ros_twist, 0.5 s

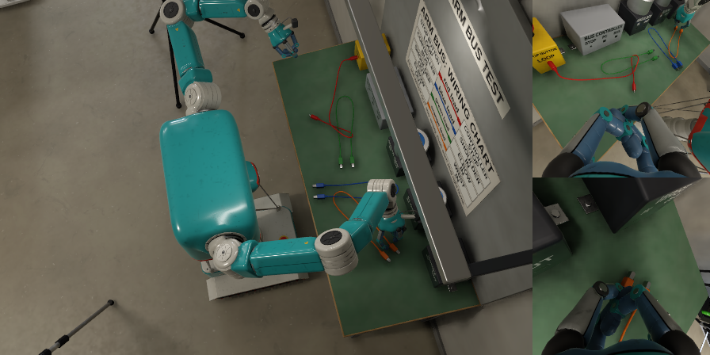R 553 -292 34, 16 -57 -81, -96 -29 2, 20, tips 0 8 111, -17 0 75, 0 42 123, 12 0 96. L 387 364 186, 42 -60 -68, 2 -74 67, 22, tips 0 -6 112, -17 0 76, 0 -41 123, 12 0 97. Base. Camera 258 -585 1577, -4 37 -93, 97 -21 -12

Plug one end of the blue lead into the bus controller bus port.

right_twist: {linear: {x: 0.006, y: -0.008, z: -0.045}, angular: {x: 0.00, y: -0.02, z: -0.02}}
right_gripper: {position: 0.005}
right_thumb: {thumb_x: 0.000, thumb_y: 0.001, thumb_z: -0.003}
right_index: {index_x: 0.000, index_y: 0.000, index_z: 0.000}
right_middle: {middle_x: 0.000, middle_y: 0.000, middle_z: 0.000}
right_ring: {ring_x: 0.000, ring_y: 0.000, ring_z: 0.000}
left_twist: {linear: {x: 0.000, y: 0.000, z: 0.000}, angular: {x: 0.00, y: 0.00, z: 0.00}}
left_gripper: {position: 0.006}
left_thumb: {thumb_x: 0.000, thumb_y: 0.000, thumb_z: 0.000}
left_index: {index_x: 0.000, index_y: 0.000, index_z: 0.000}
left_middle: {middle_x: 0.000, middle_y: 0.000, middle_z: 0.000}
left_ring: {ring_x: 0.000, ring_y: 0.000, ring_z: 0.000}
cmd_vel: {linear: {x: 0.000, y: 0.000}, angular: {z: 0.000}}
